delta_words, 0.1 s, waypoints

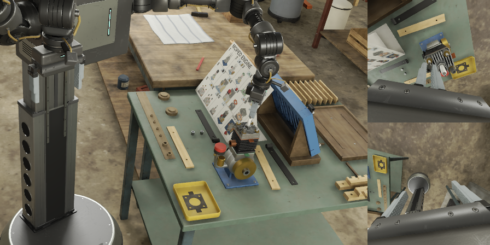R -209 696 1075, 0 100 0, -71 0 -70, 110. L 411 1014 1575, -1 100 0, -33 0 -94, 12. Base. Camera 2086, 9 57 82, 99 -15 0

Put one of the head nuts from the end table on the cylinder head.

R away 1 L right 2 down 7 near 2 ccw 3 close 11 B500500500
